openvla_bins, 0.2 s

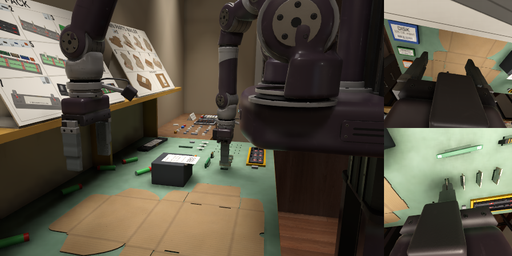R 122 116 1111, -1 98 22, 24 -21 95, 1. L -208 58 610, 0 98 21, 25 -20 95, 94. Base. Camera 384, 1 -98 -21

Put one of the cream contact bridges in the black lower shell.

148 114 141 128 128 128 1 128 128 128 128 128 128 255 128 128 128
